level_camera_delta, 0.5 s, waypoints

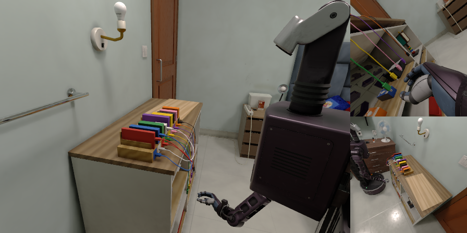R 147 727 755, -96 13 26, 27 7 96, 21, tips 12 22 104, 20 56 105, 5 56 105, -8 33 55, -17 32 50. Base. Camera 1214, 1 34 94, 100 -3 0

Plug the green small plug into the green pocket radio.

R498506503500501499501t500500500i500501500r500500500l500500500
